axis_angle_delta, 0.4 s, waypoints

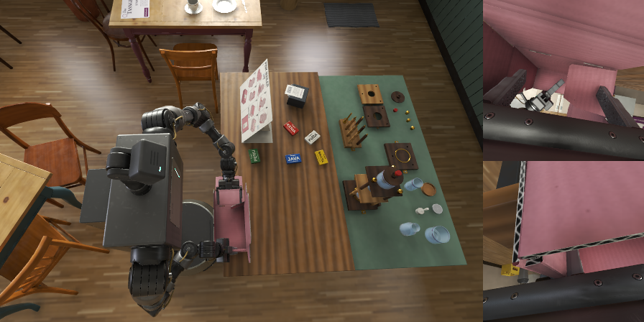R 339 -168 820, 61 -1 -79, 1 100 0, 9. L 324 88 828, 0 -88 -48, 100 0 1, 110. Base. Camera 308 -255 2249, 6 38 -92, 100 -6 4

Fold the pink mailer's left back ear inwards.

right position: 0.0 0.1 -0.2; rotation: -0.04 -0.84 0.54 0.6; gripper: 0.0
left position: 0.2 2.9 0.0; rotation: -0.21 0.20 -0.96 0.5
base: 0.0 0.0 0.0
